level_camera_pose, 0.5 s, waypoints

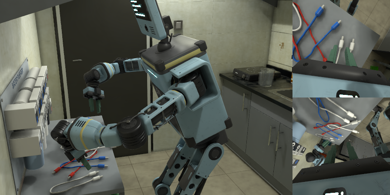R -284 569 1522, 15 73 -66, 66 42 62, 34. L -272 694 1162, 37 90 24, 54 0 -84, 25. Base. Camera 1532, 0 31 95, 100 1 0
R429642630515573434566542562034 L432673541537590524554500416025 B500500500

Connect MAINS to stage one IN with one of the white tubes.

L436685543539589524553500415025
